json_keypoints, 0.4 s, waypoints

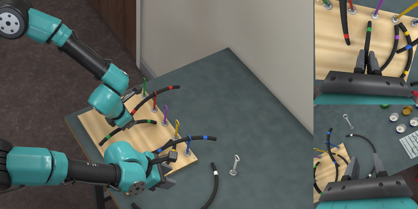R 758 -328 1011, 70 -2 -71, -3 -100 0, 38. L 716 -11 890, 46 13 -88, 26 -97 0, 11. Camera 480 -1092 2328, 19 61 -77, 97 -26 3
{"right": {"points": [673.3, -325.8, 1095.9, 758.5, -299.0, 1010.7, 756.9, -356.8, 1010.5]}, "left": {"points": [660.6, -26.1, 995.2, 719.6, -26.0, 889.6, 711.7, 3.9, 889.8]}}

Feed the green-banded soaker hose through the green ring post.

{"left": {"points": [645.3, -7.3, 1046.0, 709.8, -0.2, 944.5, 704.7, 19.1, 944.6]}}
